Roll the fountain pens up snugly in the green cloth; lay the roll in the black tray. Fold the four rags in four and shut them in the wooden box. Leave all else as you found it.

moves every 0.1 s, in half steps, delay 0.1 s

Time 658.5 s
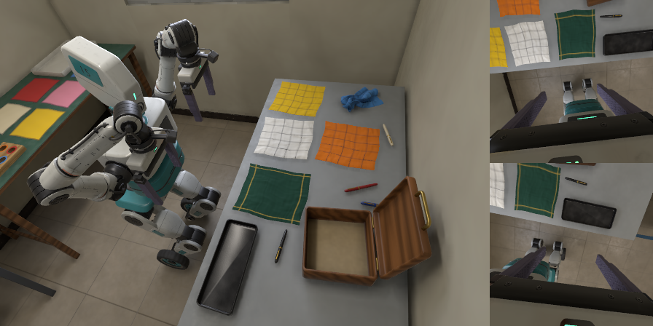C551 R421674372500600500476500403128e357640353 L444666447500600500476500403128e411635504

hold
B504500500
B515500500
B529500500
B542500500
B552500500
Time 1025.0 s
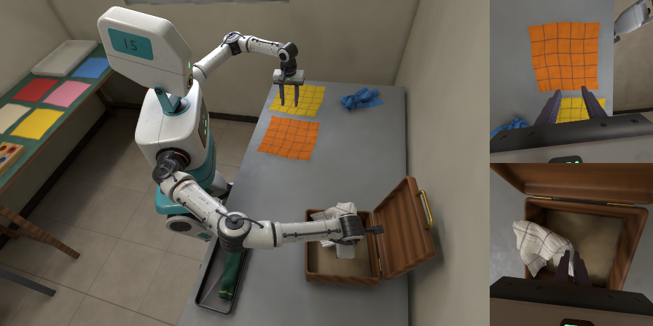C551 R549752351503597525489525404010e473678332 L521732515500600500403500525051e464674563

R497514475507500497500
R497514477
R496514479504500499500
R498512481
R497510483504500501500
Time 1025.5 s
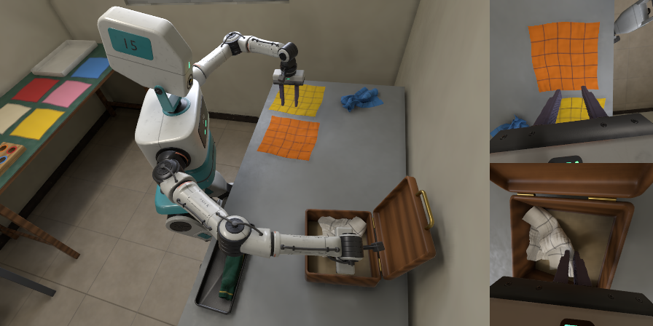C551 R549757344504595531489531406010e472681331 L521732515500600500403500525051e464674563

R497508485504500501500
R499506487
R500506492
R499504494502500498500
hold
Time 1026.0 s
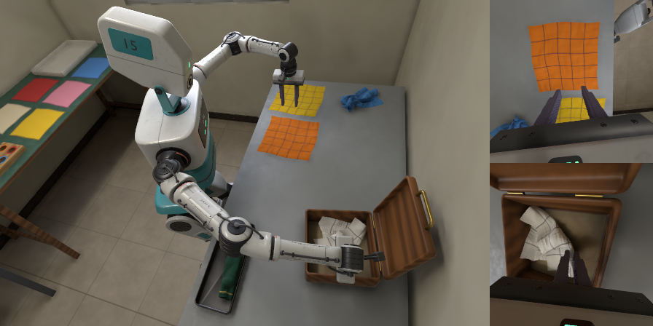C551 R548759341504594533489533406010e473683331 L521732515500600500403500525051e464674563

R500500498500500500500
hold
hold
hold
hold
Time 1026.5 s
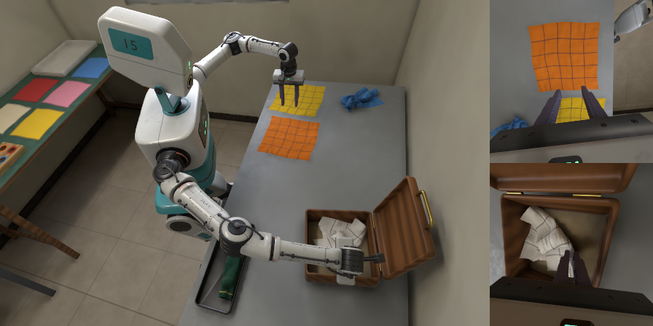C551 R548759340504594534489534407010e473683331 L521732515500600500403500525051e464674563

hold
R501496504
R501490506498500500500
R502484511496500501500
R501482513494500501500
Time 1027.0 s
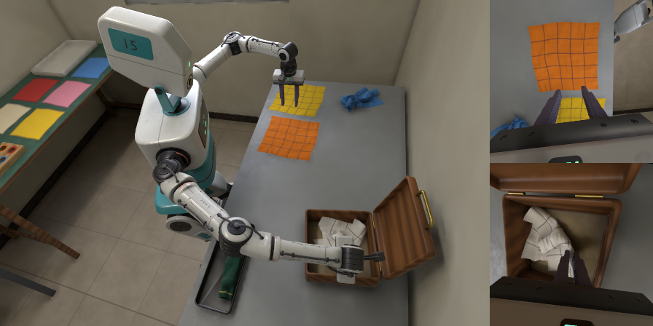C551 R548758341504594533489533406010e472682331 L521732515500600500403500525051e464674563

R503480515494500501500
R503476517494500501500
R502470521491500502500
R502466521489500502500
R504462521489500502500
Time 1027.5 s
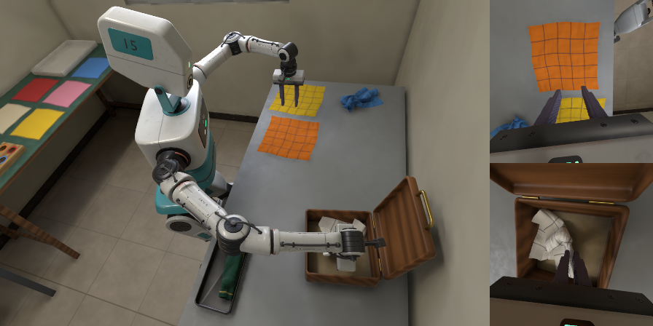C551 R549752345503596527489527404010e472678331 L521732515500600500403500525051e464674563

R501458523489500502500e506468509
R501450525489500502500
R499444522491500502500
R498442520491498502500
R496440520491498502500
